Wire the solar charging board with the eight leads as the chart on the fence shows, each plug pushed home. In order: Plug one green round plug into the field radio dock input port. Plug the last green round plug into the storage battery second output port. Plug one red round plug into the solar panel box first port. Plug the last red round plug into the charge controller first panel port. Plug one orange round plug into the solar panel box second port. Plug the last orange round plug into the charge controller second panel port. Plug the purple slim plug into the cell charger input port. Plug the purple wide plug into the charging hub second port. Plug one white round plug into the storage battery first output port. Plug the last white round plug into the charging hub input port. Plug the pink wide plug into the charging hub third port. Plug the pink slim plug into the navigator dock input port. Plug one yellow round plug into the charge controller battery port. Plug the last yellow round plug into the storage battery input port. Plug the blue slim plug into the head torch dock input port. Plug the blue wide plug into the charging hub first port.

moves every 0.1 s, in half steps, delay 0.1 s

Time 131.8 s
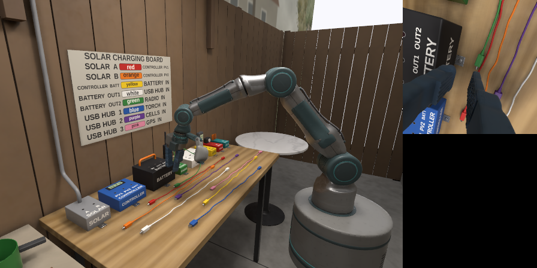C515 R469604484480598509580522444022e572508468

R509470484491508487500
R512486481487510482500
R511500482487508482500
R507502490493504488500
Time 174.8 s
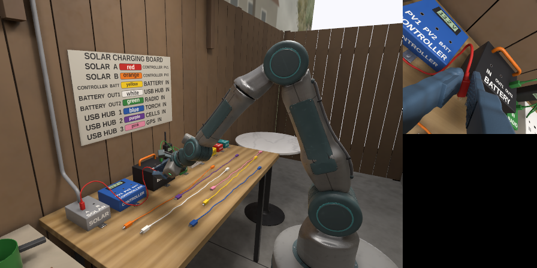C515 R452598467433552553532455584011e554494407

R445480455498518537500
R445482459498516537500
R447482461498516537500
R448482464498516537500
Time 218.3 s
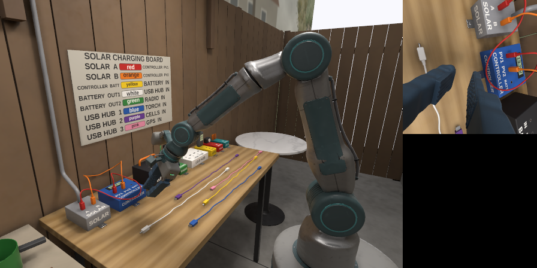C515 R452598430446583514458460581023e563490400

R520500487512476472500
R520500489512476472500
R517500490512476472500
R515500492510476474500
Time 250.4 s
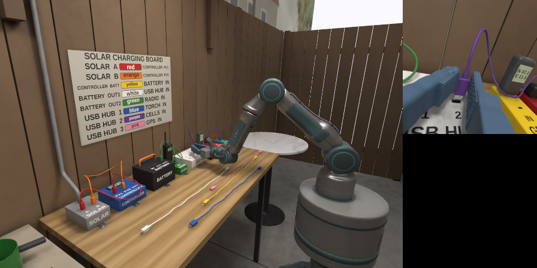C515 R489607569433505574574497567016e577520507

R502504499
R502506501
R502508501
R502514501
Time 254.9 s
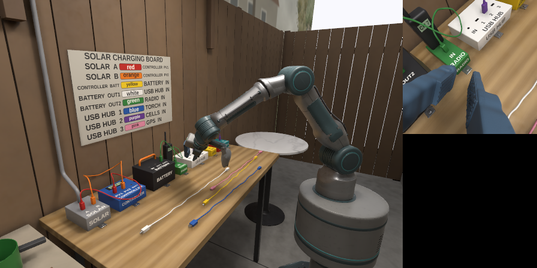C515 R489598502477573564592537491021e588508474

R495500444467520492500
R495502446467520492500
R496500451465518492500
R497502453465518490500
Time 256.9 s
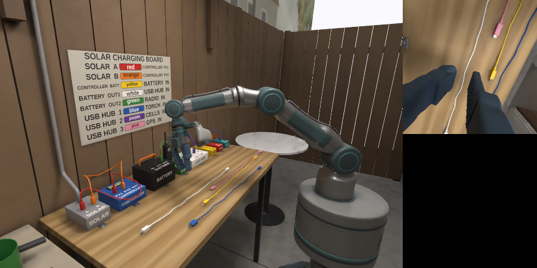C515 R485600471519597484582475448021e568527483

B495529500
B494540500
B492550500
B490558500
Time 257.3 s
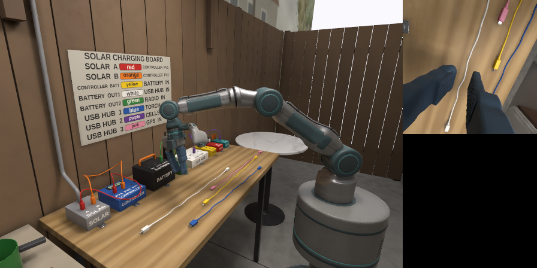C515 R480600462519597484582475448021e562528474

B489565499
B489568499
B489568500
B489566500
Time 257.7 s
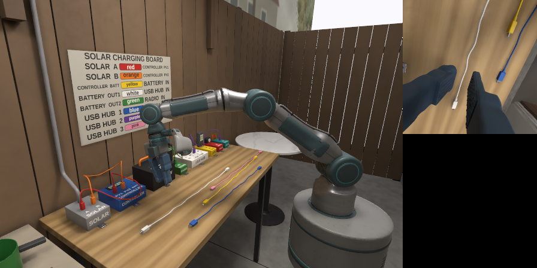C515 R468600444519597484581476447021e548528453

B490562500
B491555500
B493546500
B494535500
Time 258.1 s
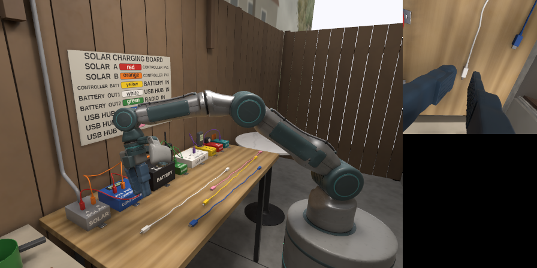C515 R453600421519597484581476447021e534527431

B496524500
hold
hold
hold
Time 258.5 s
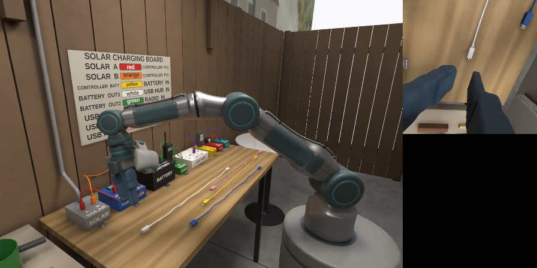C515 R446600410519597485581476447021e529527422

hold
hold
hold
hold
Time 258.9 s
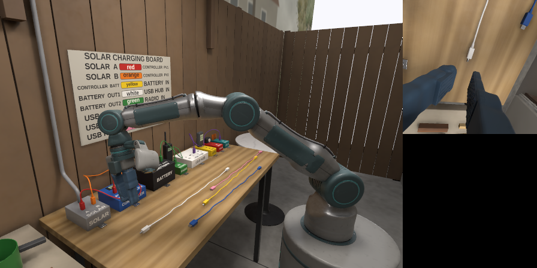C515 R446600410519597484581475447021e529527422

R522534502
R541570504500502500500
R553590505500504500500
R548582506
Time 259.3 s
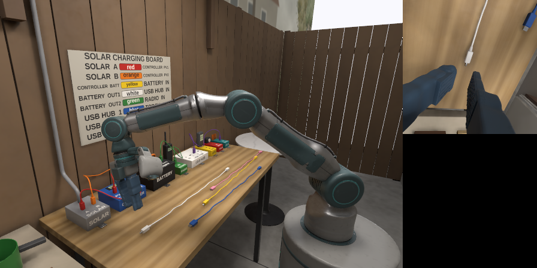C515 R449607411519597484581475447021e531525422

R535570508
R518554509
R507538506
R504524501
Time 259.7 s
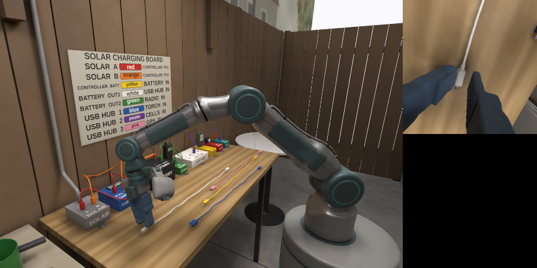C515 R456622412519597484580475446021e532523423

R502512501
R502506501
R502504501
hold
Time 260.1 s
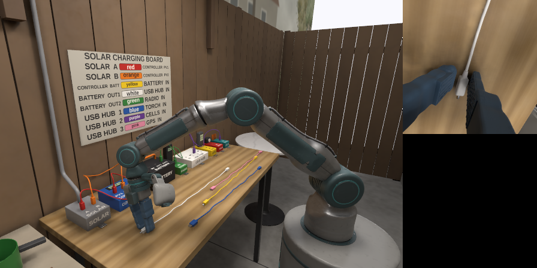C515 R456626412519597484580475446021e531524423

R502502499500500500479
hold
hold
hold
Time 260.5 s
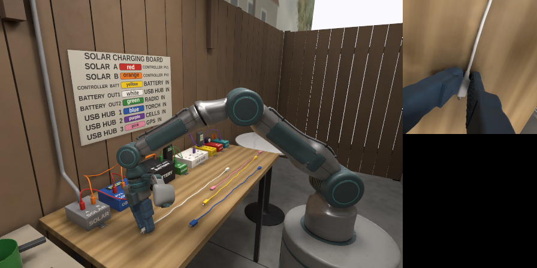C515 R456627412519597484581476446012e531524423

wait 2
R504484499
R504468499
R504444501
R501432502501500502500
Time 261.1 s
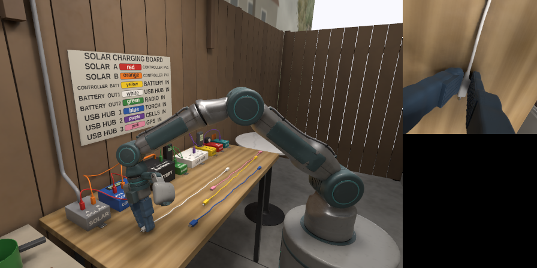C515 R456624412519597484580476446012e532523423

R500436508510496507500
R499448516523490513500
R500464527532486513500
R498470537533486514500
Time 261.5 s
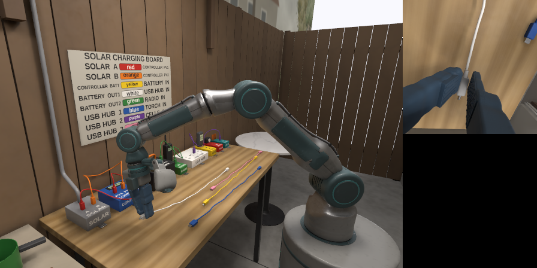C515 R456612414515599492583483447011e537517422

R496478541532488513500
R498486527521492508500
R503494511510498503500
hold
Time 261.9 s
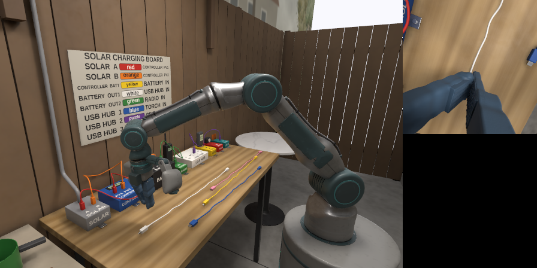C515 R455608420507599512588500452000e541513419

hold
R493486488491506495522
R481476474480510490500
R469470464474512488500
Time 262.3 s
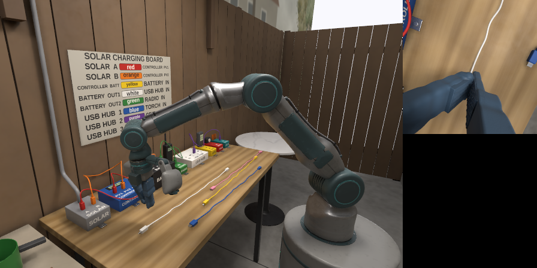C515 R455607420508599512587499451000e541514419

R466468461472510488500
R468468459472508490500
R473472465472504490500
R485482479481502492500
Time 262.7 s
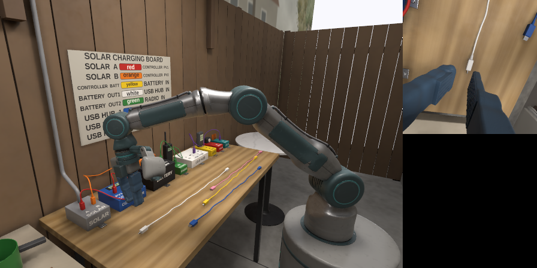C515 R448602412516598492583482446022e532523421

R496492493
hold
hold
R520534502
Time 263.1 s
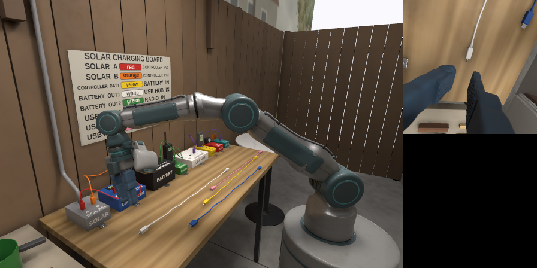C515 R445600410519597484581475447022e528528422

R538570505
R552590507499498502500
R548584508
R533570508
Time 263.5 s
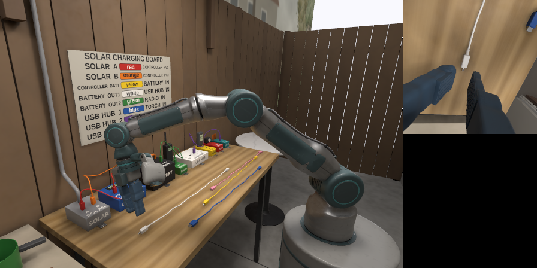C515 R450609410519597484581475448022e531524422

R517554507
R505536504
R503524503
R502512501
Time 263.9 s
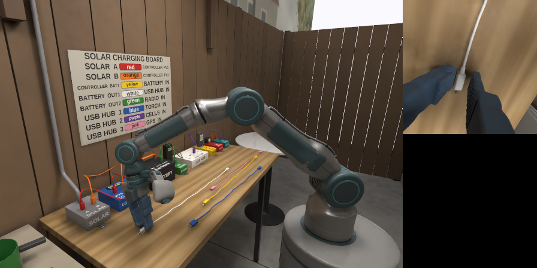C515 R455624411519597484582476448022e531524423

R502508501
R502504499
R502504499
R504504499500500500479
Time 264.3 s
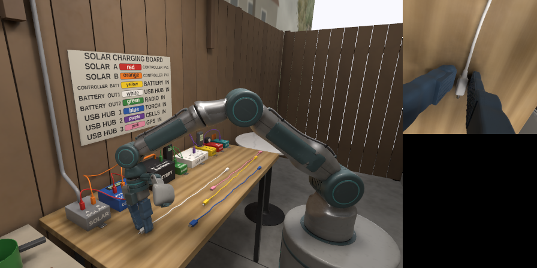C515 R455626412518597484582476448021e531524423

hold
hold
R504502499
hold
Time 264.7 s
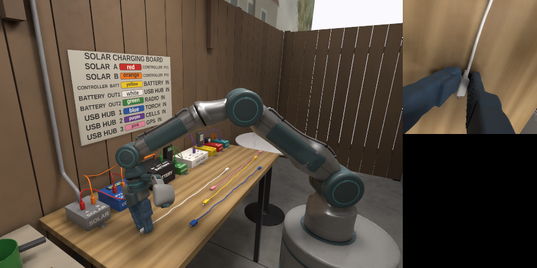C515 R455627412518597485582476448012e531525423

hold
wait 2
R502486499
R502468499
R502444501
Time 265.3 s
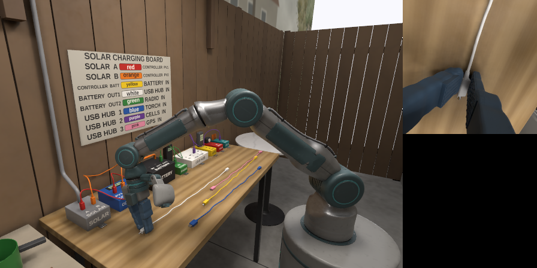C515 R455626412518597484582476448012e531524423

R503430503502498501500
R502434509513494506500
R501450517523490513500
R500462529533488516500
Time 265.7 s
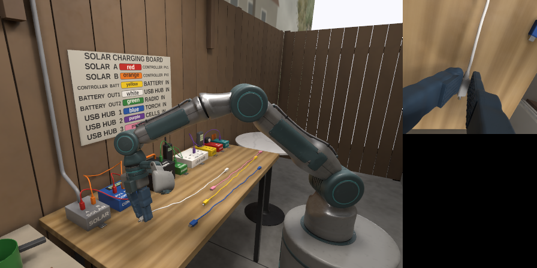C515 R455616412518597486583477449012e535520422

R498468541535488516500
R496476549537486515500
R497478553538486513500
R498480556536486513500
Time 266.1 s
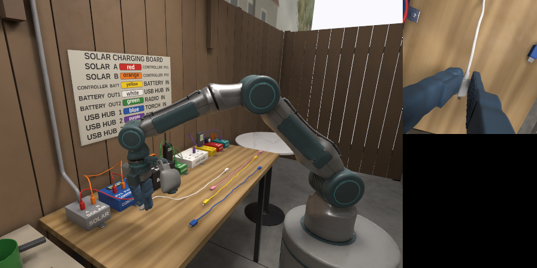C515 R455609418508599509588497453012e541514419

R498480558536486513500
R497480560536484511500
R495478559536484511500
R497478562537484509500
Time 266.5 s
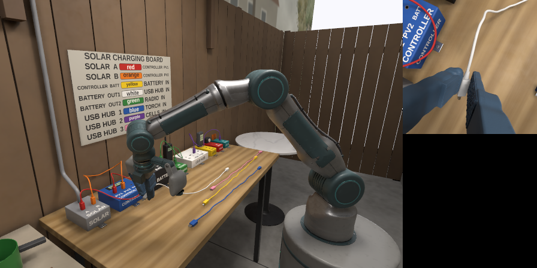C515 R454605430497594534592516464012e545510417

R498476564537482509500
R498476564538482507500
R498476564538482507500
R495474565536482504500
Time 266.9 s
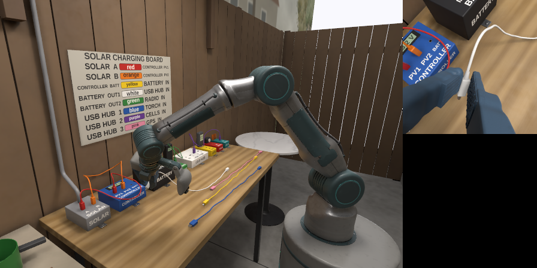C515 R453601443487582555594528481012e548508417

R497474568536482504500
R497474568537482502500
R497474568537480502500
R499472568537482501500
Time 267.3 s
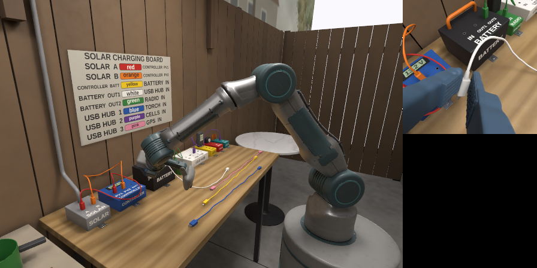C515 R452596458475563573594533504012e550506418

R498472570537482501500
R496470570537482501500
R496470570538482499500
R496470570536482498500
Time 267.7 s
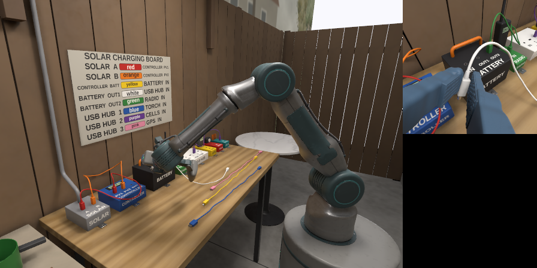C515 R451591472464543583593528525012e550506421

R496472570536482498500
R498470570537482501500
R497472568537480501500
R493480567535480500500
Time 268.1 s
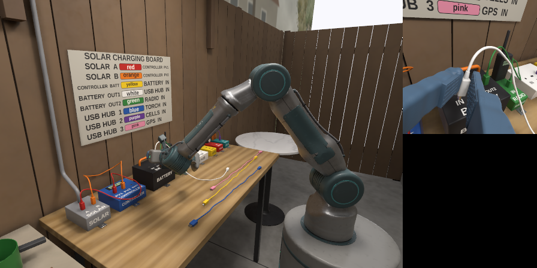C515 R450586486454522586589518543012e550506427

R490496562532478497500
R486534548525480493500
R482564532517484490500
R485554514
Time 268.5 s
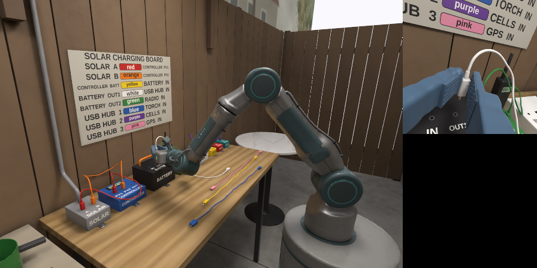C515 R448587499442505581581504558012e546510435

R496520505
R504494499500500500500
R504494499
hold
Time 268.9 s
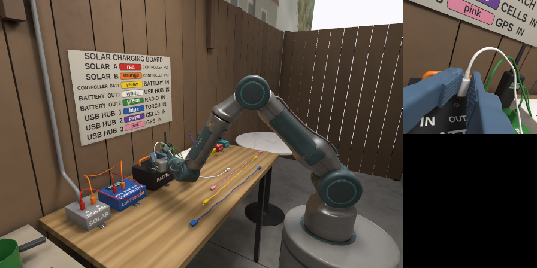C515 R446594501439504579579500561012e541515438

R502504501
R502508501502498501500
R502510501
R502508501
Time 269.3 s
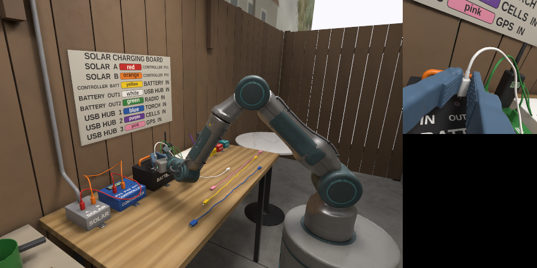C515 R446595501439504579579499561012e541515438

R504504501
R504504501
R504508501
R502512499
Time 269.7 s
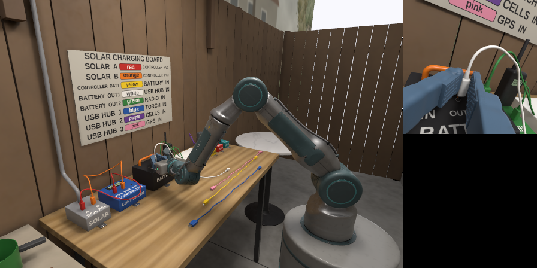C515 R446597501439503579579499562012e540516439

R504516501
R504520501
R502524501
R502524501
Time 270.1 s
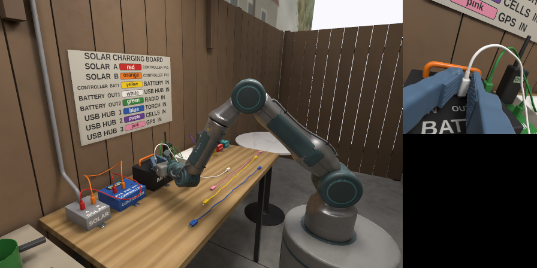C515 R446599501438503579579500562012e538518439

R504526501
hold
R504516501
R504506501
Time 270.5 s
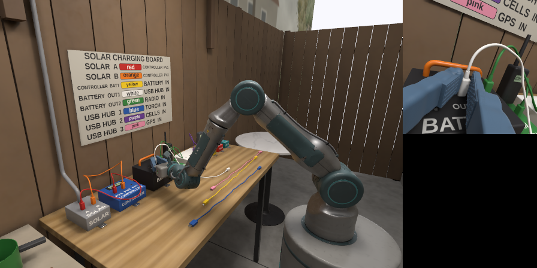C515 R446599501438501579579500562012e537519439

R504500501
R504494501
R504492501
hold
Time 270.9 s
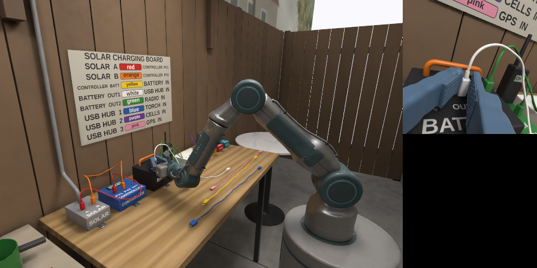C515 R446599501438503579579499562012e538518439

hold
R504492501500500500510
R504492501500500500506
hold
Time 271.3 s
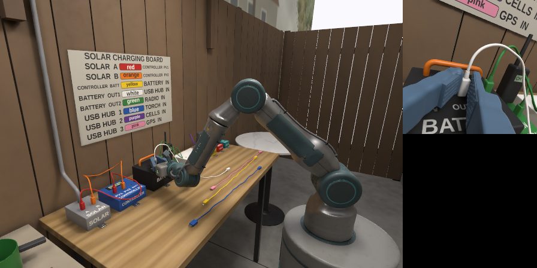C515 R446599501439504579579499562014e539517439

hold
hold
hold
R505496497
R514494489
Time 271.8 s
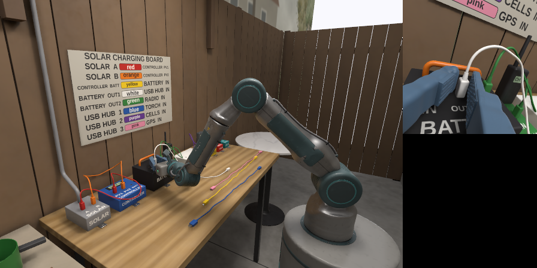C515 R446599501438504579579499562018e539517439

R525488480
R532476468
R538458463498502501500
R544434463494506500500
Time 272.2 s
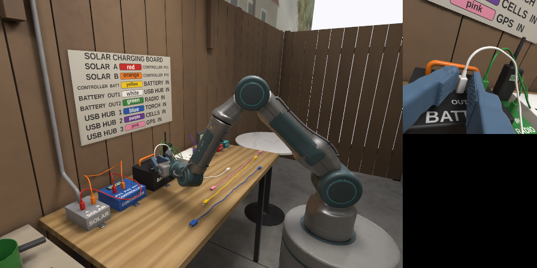C515 R449597498438504579579499562018e541514437

R547428468487512496504
R548454470478516489500
R543490469471516485500
R539512468467514484500
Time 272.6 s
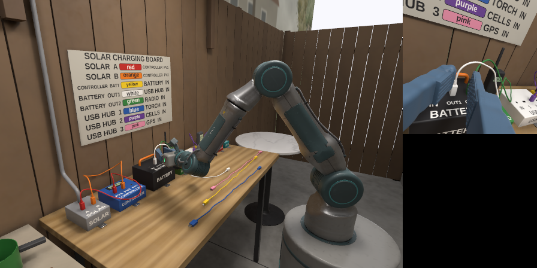C515 R458585490444513582583502556022e554503430

R539516468465514485500
R539516468463512485500
R539516466462512487500
R539516466461510491500
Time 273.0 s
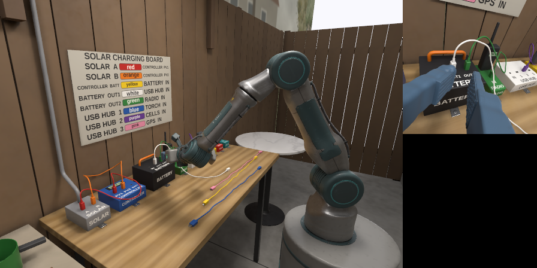C515 R465588484453534581588505548022e564498426

R540516464460510493500
R542516462460510493500
R540516462460510493500
R540516462460510493500
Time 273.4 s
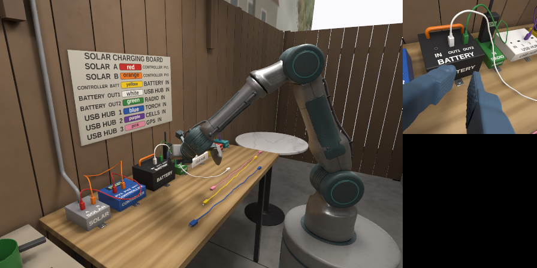C515 R473592475463560570592512538022e572494426

R540516462460512493500
R540516462460512495500
R540514462460514495500
R540512464462514495500
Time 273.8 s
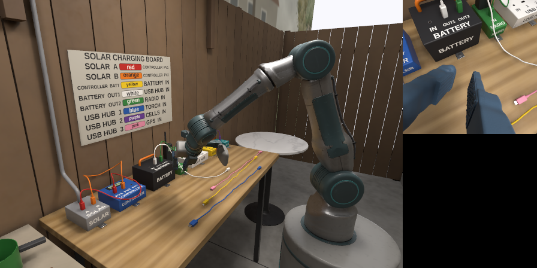C515 R480595467470579554595518527022e579491426

R535512465462514495500
R532512468462514495500
R527510471461514497500
R524506476461516497500
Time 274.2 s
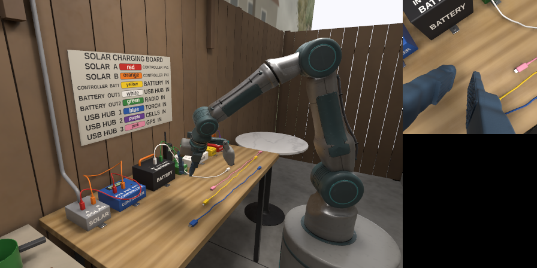C515 R487598460476591534597520512022e583490427

R518504482464530502500
R509500492468564511500
R505500497472596517500
R502498499476610518500
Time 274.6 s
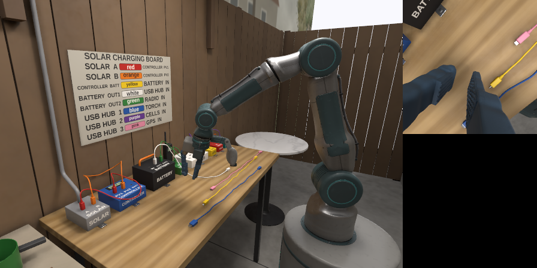C515 R490599456479597516596523483022e585490429

R502498499478612517500
R502496501477610516500
R502496501476610518500
R504498501478612519500
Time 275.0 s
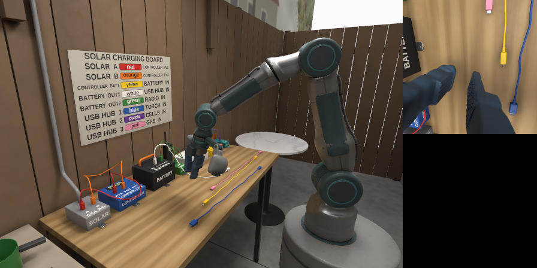C515 R490599456480597516551524417022e584490429

R504498499478612519500
R502498499478612519500
R502498501475612520500
R502498501476610518500
